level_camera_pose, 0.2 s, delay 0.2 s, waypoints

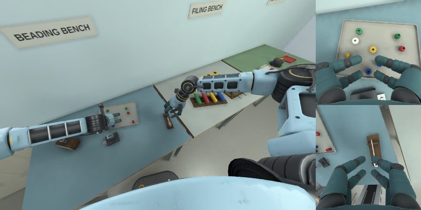R 71 522 337, -33 94 -8, 94 33 2, 11, tips 19 -14 131, 19 14 131, -19 14 131, -19 -14 131. L -288 567 321, -16 82 54, 96 0 29, 23, tips 19 19 109, 19 -20 109, -19 -20 109, -19 19 109. Base. Camera 616, 0 79 61, 100 0 0
R518631334467594492594533502011t500500500i500500500m500500500r500500500 L428642330484582554596500529023t500500500i500500500m500500500r500500500 B500500500

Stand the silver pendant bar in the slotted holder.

R517640336465593491591536522011 L428644330484582554596500529023t500501500
